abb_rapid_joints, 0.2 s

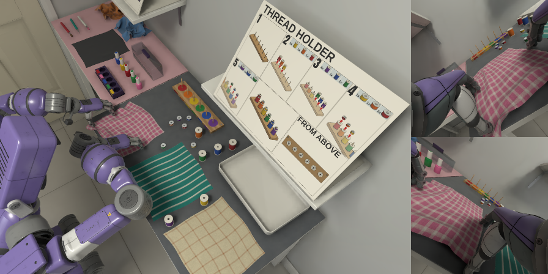R joints 147 12 -89 114 -121 100 -78, 538 63 20, 15 -1 -99, 99 -7 15, 96, tips 15 -11 123, 21 104 125, 4 105 126, -12 105 122. L joints 126 80 -66 130 66 -71 49, 545 270 21, 15 -1 -99, -99 7 -15, 80, tips 15 1 124, 21 -94 125, 4 -94 125, -13 -95 122. Torso joints 129. Base. Camera 376 -647 1081, 35 44 -83, 78 -63 0
T_ROB_R: MoveAbsJ [146.6,12.2,-88.6,113.9,-121.4,100.5,-77.8], vmax, fine, tool0;
T_ROB_R: g_MoveTo 96.0;
T_ROB_R: Set_thumb [15.0,-11.4,123.2];
T_ROB_R: Set_index [21.5,104.1,124.8];
T_ROB_R: Set_middle [4.3,104.6,125.5];
T_ROB_R: Set_ring [-12.5,105.5,121.9];
T_ROB_L: MoveAbsJ [126.2,79.6,-66.4,130.1,65.8,-71.4,48.7], vmax, fine, tool0;
T_ROB_L: g_MoveTo 80.2;
T_ROB_L: Set_thumb [15.2,1.0,123.9];
T_ROB_L: Set_index [20.8,-94.1,125.4];
T_ROB_L: Set_middle [3.6,-94.4,125.3];
T_ROB_L: Set_ring [-12.6,-94.8,121.8];
Set_torso [129.1];
Set_base [0.0,0.0,0.0];

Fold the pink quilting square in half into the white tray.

T_ROB_R: MoveAbsJ [147.1,12.2,-88.1,113.8,-120.9,100.7,-78.2], vmax, fine, tool0;
T_ROB_R: Set_thumb [15.9,-11.5,123.2];
T_ROB_R: Set_index [21.4,104.2,125.1];
T_ROB_R: Set_middle [4.3,104.6,125.6];
T_ROB_L: MoveAbsJ [126.6,79.4,-66.0,130.1,66.3,-72.1,48.6], vmax, fine, tool0;
T_ROB_L: g_MoveTo 85.0;
T_ROB_L: Set_thumb [15.8,5.8,123.6];
T_ROB_L: Set_index [20.8,-93.4,125.4];
T_ROB_L: Set_middle [3.7,-94.6,125.3];
T_ROB_L: Set_ring [-12.5,-95.0,121.7];
Set_base [0.1,-0.1,0.0];
